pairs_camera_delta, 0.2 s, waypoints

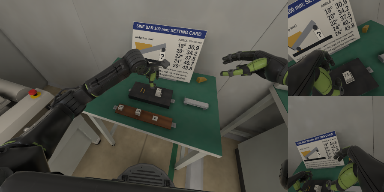R 286 -104 394, -73 2 68, 48 -69 54, 66, tips 15 6 124, 24 86 126, 6 88 125, -10 40 66, -22 39 60. L 64 -68 597, 24 68 70, -32 73 -60, 22, tips 16 -21 107, 17 -73 107, 6 -43 74, -10 -40 66, -22 -39 60. Base. Camera 1332, 0 -63 -78

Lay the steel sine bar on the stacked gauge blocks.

R: position x=-2 y=+17 z=+30 rotation rx=-2.1 ry=+6.3 rz=-5.7 grip=-22 thumb thumb_x=+0 thumb_y=+13 thumb_z=+0 index index_x=+0 index_y=-11 index_z=+0 middle middle_x=+0 middle_y=-12 middle_z=+0 ring ring_x=+0 ring_y=+0 ring_z=+0 little little_x=+0 little_y=+0 little_z=+0 | L: position x=-37 y=-34 z=-10 rotation rx=-0.1 ry=+0.1 rz=+0.1 grip=-1 thumb thumb_x=+0 thumb_y=+1 thumb_z=+0 index index_x=+0 index_y=+0 index_z=+0 middle middle_x=+0 middle_y=+0 middle_z=+0 ring ring_x=+0 ring_y=+0 ring_z=-1 little little_x=+0 little_y=+0 little_z=+0 | base forward=+0 left=+0 turn_left=+0.0
